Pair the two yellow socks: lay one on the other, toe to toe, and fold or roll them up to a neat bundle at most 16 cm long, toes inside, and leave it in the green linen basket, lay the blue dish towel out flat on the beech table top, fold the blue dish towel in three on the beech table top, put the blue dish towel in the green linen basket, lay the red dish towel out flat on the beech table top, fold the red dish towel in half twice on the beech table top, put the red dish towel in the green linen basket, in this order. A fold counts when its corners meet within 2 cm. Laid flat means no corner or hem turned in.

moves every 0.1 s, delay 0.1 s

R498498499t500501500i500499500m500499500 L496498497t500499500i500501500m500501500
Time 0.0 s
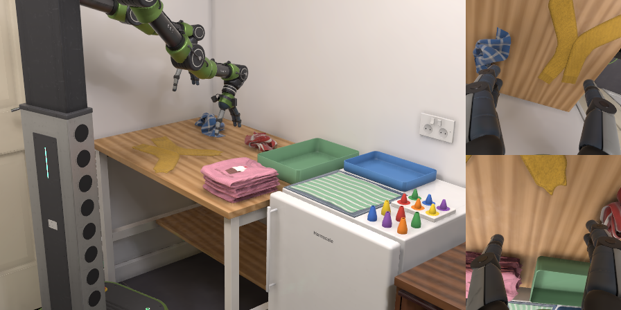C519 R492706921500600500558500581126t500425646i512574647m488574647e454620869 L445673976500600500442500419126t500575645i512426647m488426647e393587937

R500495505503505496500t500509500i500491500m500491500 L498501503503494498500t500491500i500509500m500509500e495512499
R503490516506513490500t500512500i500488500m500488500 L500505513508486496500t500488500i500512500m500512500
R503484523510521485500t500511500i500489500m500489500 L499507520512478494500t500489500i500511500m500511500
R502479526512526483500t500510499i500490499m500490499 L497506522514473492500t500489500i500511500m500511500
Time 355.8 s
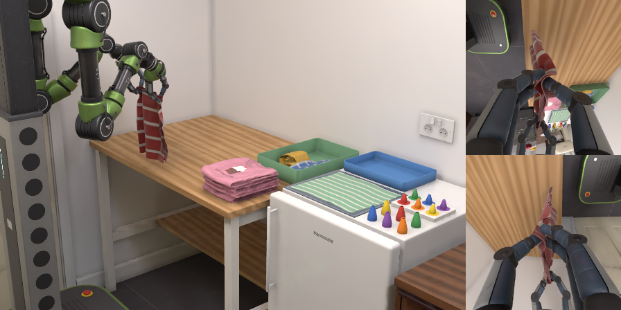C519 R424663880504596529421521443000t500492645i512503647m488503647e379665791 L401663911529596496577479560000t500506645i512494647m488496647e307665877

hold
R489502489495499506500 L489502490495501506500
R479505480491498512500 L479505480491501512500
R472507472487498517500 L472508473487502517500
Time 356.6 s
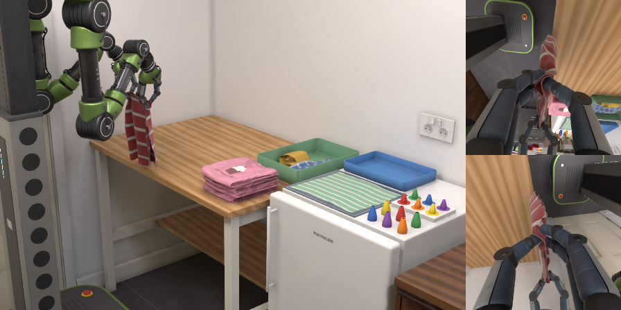C519 R413667869481597512421492439000t500492645i512503647m488503647e379665791 L390667900506598479580508560000t500506645i512494647m488496647e308665878

R490519491 L490519491496501505500
R495527495 L494528495499501502500
R499534499500500500500 L499535499500500499500
R507537505502500497500 L507537505502500497500
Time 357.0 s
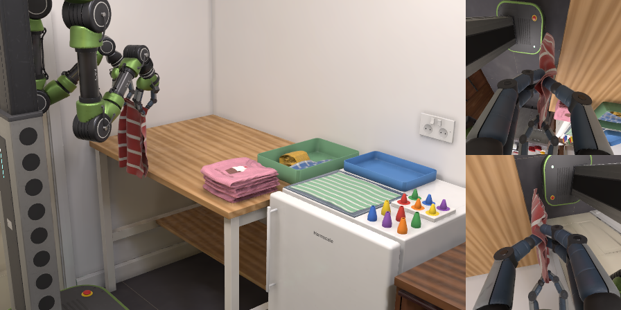C519 R411675867477597509422487439000t500492645i512503647m488503647e377665786 L387675898502597476580512559000t500506645i512494647m488496647e303664876

R516535512503500496500 L516534513503499496500
R528527521504501494500 L527527521504499495500
R537520527505501494500 L536520528505499494500
R542516532505501493500 L542516532505499493500
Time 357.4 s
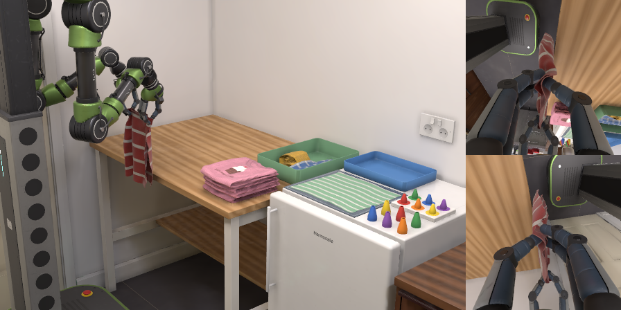C519 R418684873482598513421494439000t500492645i512503647m488503647e376665786 L395684903507598479580507560000t500506645i512494647m488496647e303664876

R544515533505501493500 L544515534505499493500
R544516533505501493500 L544516534505499493500
R544517533505501493500 L543517533505499493500
R543519532505501494500 L543518532505499494500
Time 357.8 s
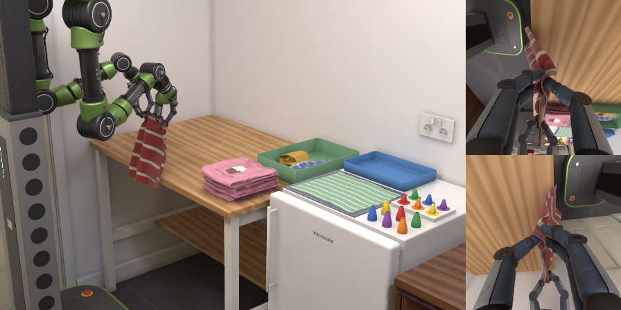C519 R433690884489598517420502440000t500492645i512503647m488503647e381665794 L409690914514598484580498561000t500506644i512494647m488496647e313665880

R543519532505501494500 L543519532505499494500
R542519531506501493500 L542519532505499493500
R541519531506501492500 L540520531506499492500
R539519529506501491500 L538519529507499491500
